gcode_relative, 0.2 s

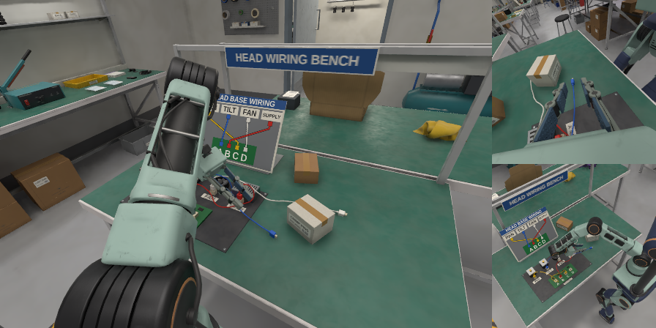R 437 143 913, -14 -85 -51, -99 16 1, 34. Base. Camera -6 -178 1408, 69 46 -56, 51 -86 -8

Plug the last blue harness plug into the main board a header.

G91 G1 X0.4 Y-5.0 Z-4.1 A-0.2 B0.2 C-0.5 S34.5
